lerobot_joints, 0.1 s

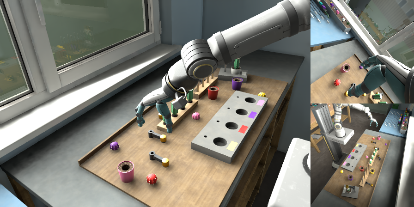R joints -29 7 3 109 -28 34 43, 468 215 234, 0 -1 -100, 99 12 0, 69, tips 13 -1 105, 20 80 105, 5 81 105. Torso joints 536. Base. Camera 149 635 615, 51 -69 -52, -82 -57 -5
{"j1.pos": -29.0, "j2.pos": 6.6, "j3.pos": 2.9, "j4.pos": 108.6, "j5.pos": -27.5, "j6.pos": 33.8, "j7.pos": 43.3, "grip.pos": 85, "thumb_x.pos": 12.8, "thumb_y.pos": -1.0, "thumb_z.pos": 104.6, "index_x.pos": 19.8, "index_y.pos": 79.7, "index_z.pos": 105.4, "middle_x.pos": 5.2, "middle_y.pos": 80.7, "middle_z.pos": 105.3, "t1.pos": 536.4, "forward.pos": 0.0, "left.pos": 0.0, "turn_left.pos": 0.0}

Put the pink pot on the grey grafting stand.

{"j1.pos": -23.6, "j2.pos": 18.9, "j3.pos": 4.9, "j4.pos": 100.2, "j5.pos": -21.6, "j6.pos": 25.9, "j7.pos": 29.0, "grip.pos": 79, "thumb_x.pos": 12.8, "thumb_y.pos": 0.0, "thumb_z.pos": 104.6, "index_x.pos": 19.8, "index_y.pos": 78.7, "index_z.pos": 105.4, "middle_x.pos": 5.2, "middle_y.pos": 78.2, "middle_z.pos": 105.3, "t1.pos": 536.4, "forward.pos": 0.1, "left.pos": 0.2, "turn_left.pos": 0.0}
